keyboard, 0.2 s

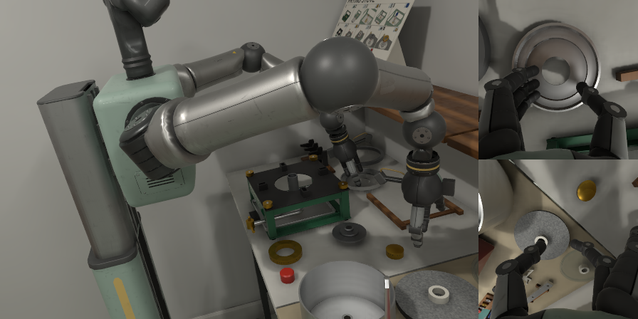R 304 519 691, -1 100 -1, 57 1 82, 38, tips 0 -29 145, 23 102 129, 0 27 146, -23 100 131. L 296 618 1180, 29 96 5, -10 8 -99, 59, tips 0 39 145, 23 -38 147, 0 -38 147, -23 -37 147. Base. Camera 1448, -7 38 92, 99 17 0

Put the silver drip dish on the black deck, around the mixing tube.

L> a19 f1 s9 k1 j5
